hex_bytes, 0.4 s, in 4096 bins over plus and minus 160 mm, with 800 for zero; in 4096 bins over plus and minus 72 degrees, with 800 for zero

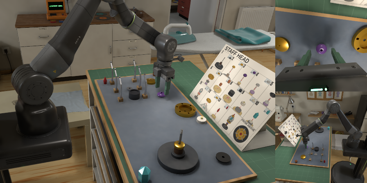R 143 622 1117, 0 100 0, 49 0 -87, 66. Base. Camera 1539, 2 50 87, 100 -4 0

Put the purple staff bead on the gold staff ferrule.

8048137FE800800800653800800800
